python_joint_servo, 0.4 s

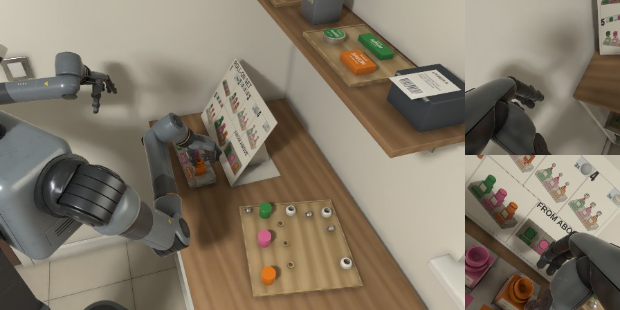R joints 22 16 -37 94 -11 -95 80, 580 -143 99, 1 0 -100, 76 -65 1, 49, tips 17 14 124, 26 79 125, 6 80 125, -13 40 66. L joints 26 65 -36 129 33 -85 73, 544 237 237, 1 0 -100, -97 -26 -1, 96, tips 17 13 122, 29 -106 123, 6 -107 125, -18 -107 121. Torso joints 762. Camera -224 -674 1059, 64 33 -70, 48 -88 2
right.servo_j([0.376, 0.282, -0.654, 1.647, -0.195, -1.651, 1.394])
right.gripper.move(0.049)
right.move_thumb(0.017, 0.014, 0.124)
right.move_index(0.026, 0.079, 0.125)
right.move_middle(0.006, 0.080, 0.125)
right.move_ring(-0.013, 0.040, 0.066)
left.servo_j([0.460, 1.134, -0.630, 2.246, 0.568, -1.479, 1.266])
left.gripper.move(0.096)
left.move_thumb(0.017, 0.013, 0.122)
left.move_index(0.029, -0.106, 0.123)
left.move_middle(0.006, -0.107, 0.125)
left.move_ring(-0.018, -0.107, 0.121)
torso.move(0.762)

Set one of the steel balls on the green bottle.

right.servo_j([0.226, 0.460, -0.498, 1.810, -0.102, -1.551, 1.241])
right.gripper.move(0.050)
right.move_index(0.026, 0.080, 0.125)
left.servo_j([0.458, 1.135, -0.629, 2.245, 0.568, -1.476, 1.266])
